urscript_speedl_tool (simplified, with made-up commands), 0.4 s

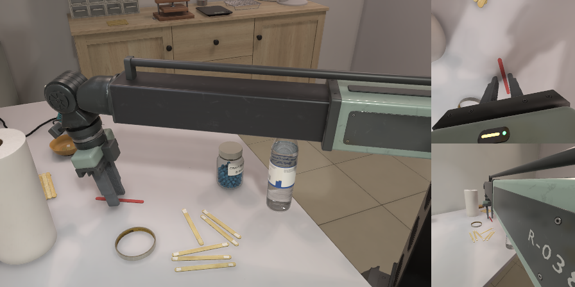R -225 530 625, 20 98 -1, 12 -1 99, 26. Camera 548, 0 53 85, 100 0 0

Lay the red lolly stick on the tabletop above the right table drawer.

speedl(in_tool([0.001, 0.000, 0.004, 0.00, 0.00, 0.00]), a=5)
rq_move(195)
